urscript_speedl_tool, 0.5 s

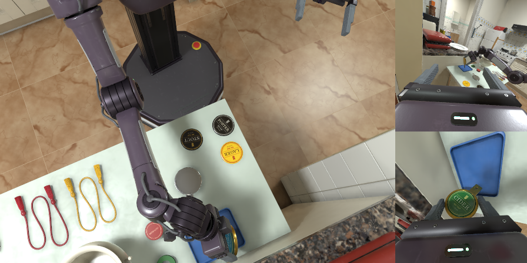R 72 859 -70, 46 84 -31, -21 43 88, 82. L 292 655 435, -22 7 -97, -96 -20 21, 110. Camera 1713, 0 97 25, 100 0 0

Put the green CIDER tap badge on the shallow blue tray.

speedl(in_tool([0.037, -0.030, 0.024, 0.00, 0.23, 1.43]), a=5) # right
rq_move(93) # right
speedl(in_tool([0.000, 0.000, 0.000, 0.00, 0.00, 0.00]), a=5) # left
rq_move(0) # left
